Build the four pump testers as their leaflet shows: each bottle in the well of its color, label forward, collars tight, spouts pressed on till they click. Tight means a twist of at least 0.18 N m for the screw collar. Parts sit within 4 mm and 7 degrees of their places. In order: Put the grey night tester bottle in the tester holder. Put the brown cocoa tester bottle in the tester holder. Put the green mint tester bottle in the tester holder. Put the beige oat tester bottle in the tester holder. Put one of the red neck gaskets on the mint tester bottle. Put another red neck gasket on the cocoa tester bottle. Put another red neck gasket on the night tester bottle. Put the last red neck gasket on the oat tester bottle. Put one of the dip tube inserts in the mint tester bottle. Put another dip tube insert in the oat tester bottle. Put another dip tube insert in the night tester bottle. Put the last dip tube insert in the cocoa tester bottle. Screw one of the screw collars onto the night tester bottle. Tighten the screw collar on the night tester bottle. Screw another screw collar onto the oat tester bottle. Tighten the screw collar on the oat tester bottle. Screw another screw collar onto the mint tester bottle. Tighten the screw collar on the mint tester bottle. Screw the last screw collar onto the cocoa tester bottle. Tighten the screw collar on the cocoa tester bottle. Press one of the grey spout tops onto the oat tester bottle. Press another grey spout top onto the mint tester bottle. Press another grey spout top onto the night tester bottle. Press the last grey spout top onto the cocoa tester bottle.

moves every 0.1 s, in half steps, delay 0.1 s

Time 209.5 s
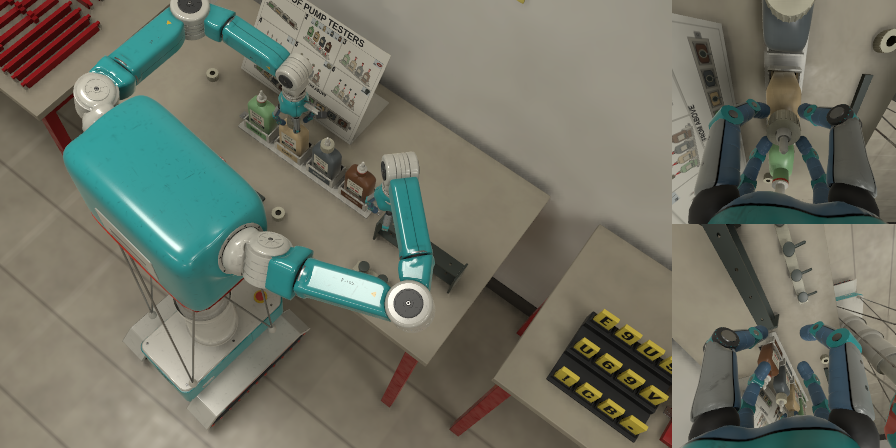C565 R546877435500600500403500525050t500468623i532500623m500532623r468500623e549833363 L489905516500600501527501404044t500529623i529500623m500471623r471500623e424843550

L500498500499388498500
L498498501500386500500
L497496499500386500500
L499498498502388499500
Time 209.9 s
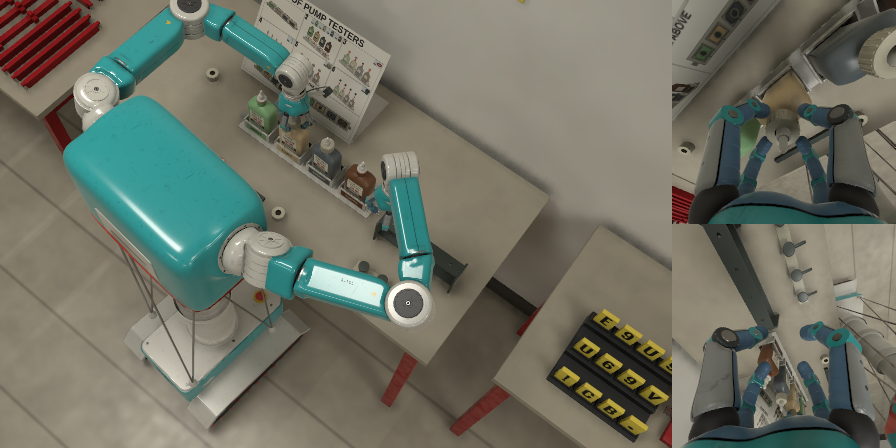C565 R546877435500600500403500525050t500468623i532500623m500532623r468500623e549833363 L489905516500600500589500455044t500529623i529500623m500471623r471500623e424843550

L499498498502388499500
L499498498500388500500
L499496498500388500500
L497496499500388500500
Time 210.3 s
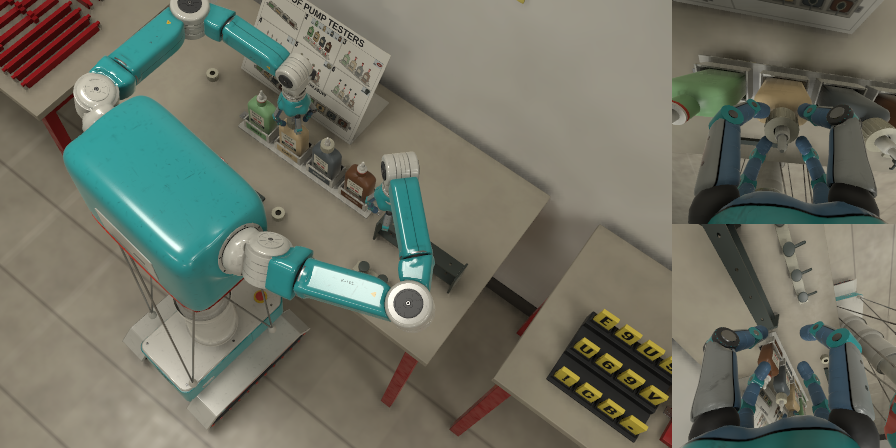C565 R546877435500600500403500525050t500468623i532500623m500532623r468500623e549833363 L489905516500600500593500536044t500529623i529500623m500471623r471500623e424843550

L497498499502388499500
L500498500502386499500
L499498498500388500500
L499496498499388498500
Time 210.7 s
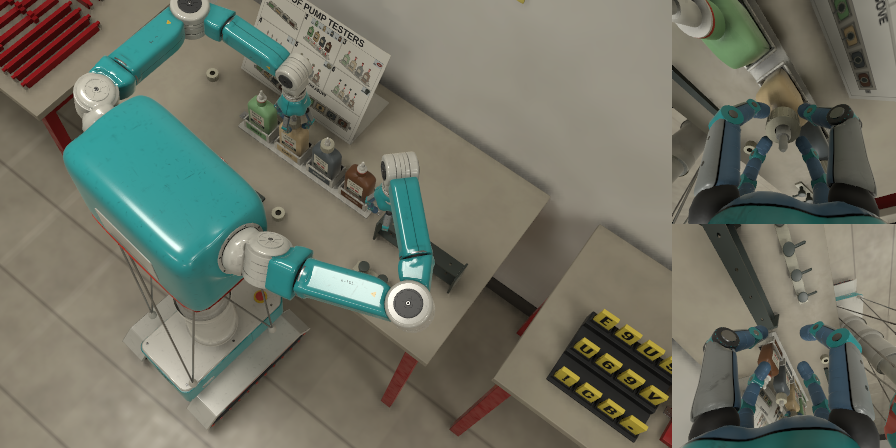C565 R546877435500600500403500525050t500468623i532500623m500532623r468500623e549833363 L489905516500600500526500596044t500529623i529500623m500471623r471500623e425843550

L499496498501386497500
L500496500502390499500
L497498499500406500500
L497498499500426500500
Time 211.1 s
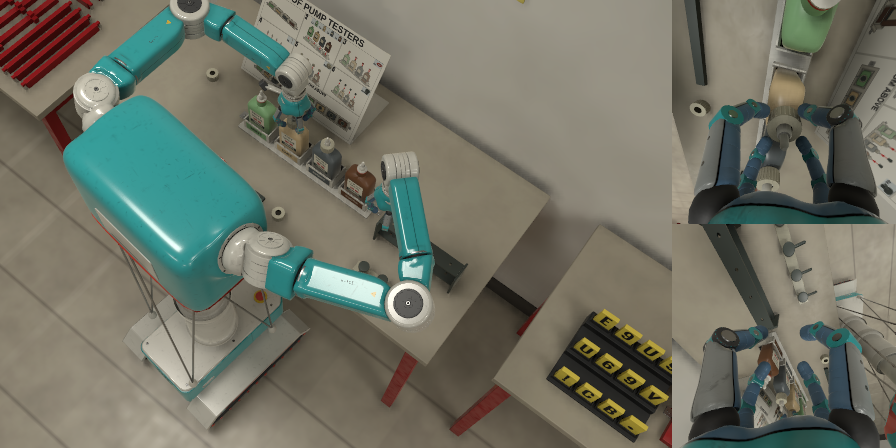C565 R546877435500600500403500525050t500468623i532500623m500532623r468500623e549833363 L489905516501600501451500587044t500529623i529500623m500471623r471500623e424843550

L497498499500458500500
hold
hold
hold
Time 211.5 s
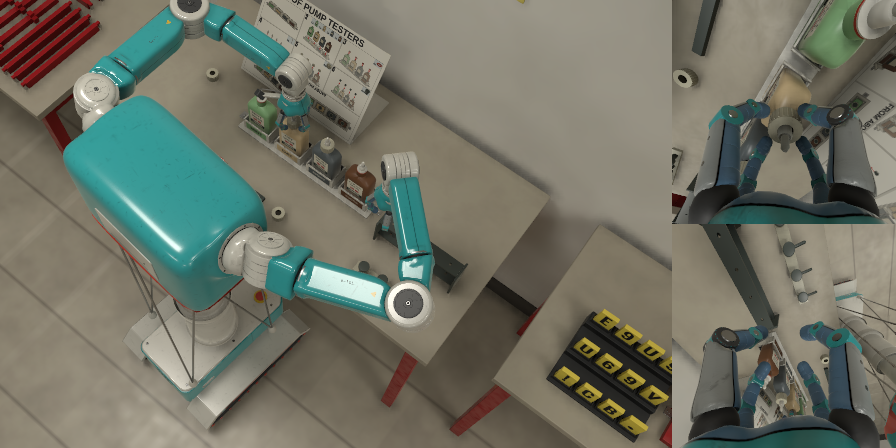C565 R546877435500600500403500525050t500468623i532500623m500532623r468500623e549833363 L489905516500600501435500576044t500529623i529500623m500471623r471500623e424843550

Lt500495500i495500500m500504500r505500500
hold
Lr505500500
Lt500495500i495500500m500504500r505500500
Lt500495500i495500500m500504500r505500500
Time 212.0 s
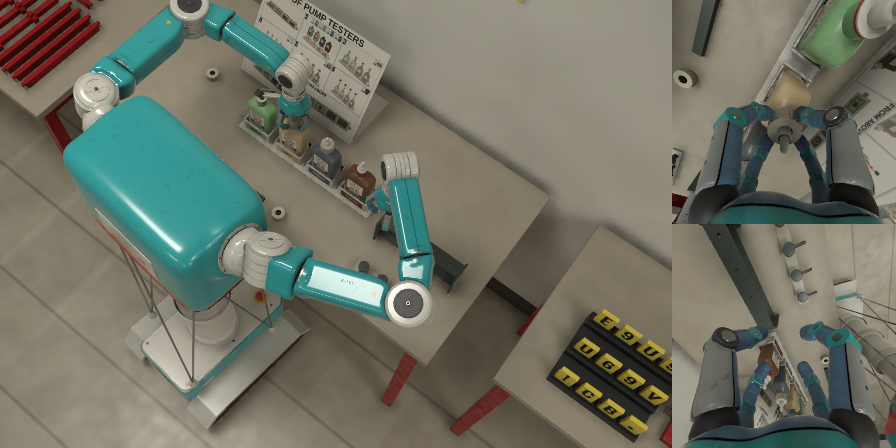C565 R546877435500600500403500525050t500468623i532500623m500532623r468500623e549833363 L489905516500600501436500577035t500524623i524500623m500475623r476500623e424843550

Li495500500m500504500r505500500
Lt500499500i499500500m500500501r502500499
Lt500494497i491500496m500508497r510500496
Lt500488495i483500492m500516493r518500492
Lt500484492i478500488m500522489r523500488
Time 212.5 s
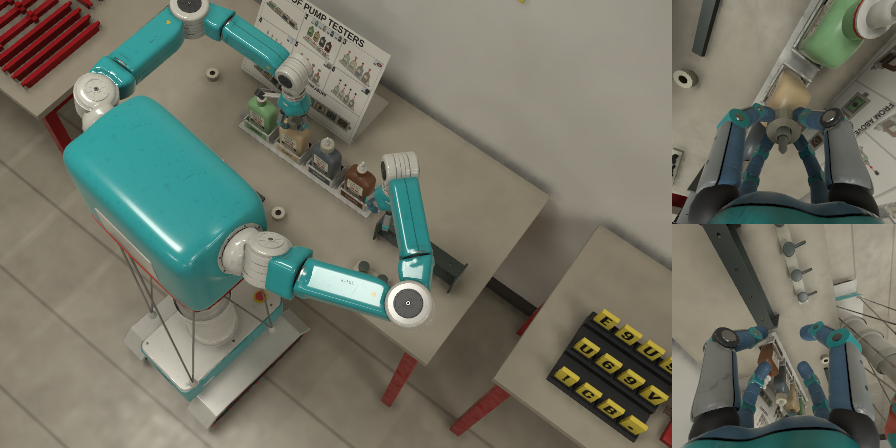C565 R546877435500600500403500525050t500468623i532500623m500532623r468500623e549833363 L489905516500600501436500577031t500522623i522500623m500477623r478500623e424842550

L500498500500516500500t500485493m500520490r522500489
L500498500500544500500i479500490
L499500498500574500500
L499500498500598500500i480500490
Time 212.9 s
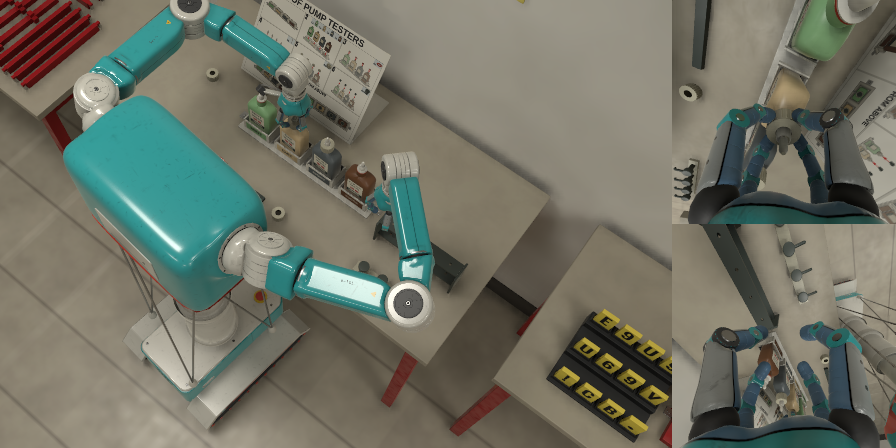C565 R546877435500600500403500525050t500468623i532500623m500532623r468500623e549833363 L489905516500600501454500589029t500521623i521500622m500478622r479500623e424843550

L499498498498612501500
L499498498498618501500
L499500498500620500500
L499500498500618500500
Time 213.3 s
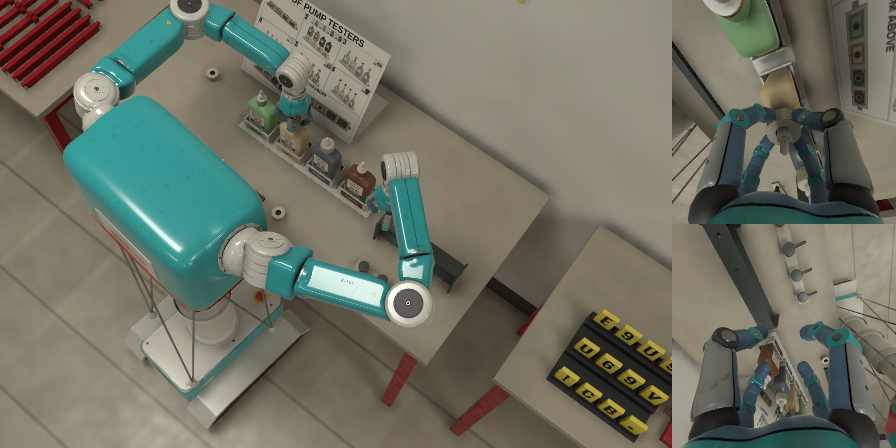C565 R546877435500600500403500525050t500468623i532500623m500532623r468500623e549833363 L489905516501600500544500590029t500521623i521500622m500478622r479500623e424843550

L497498499500618500500
L497498499500618500500
L499500498500618500500
L499498498501620502500
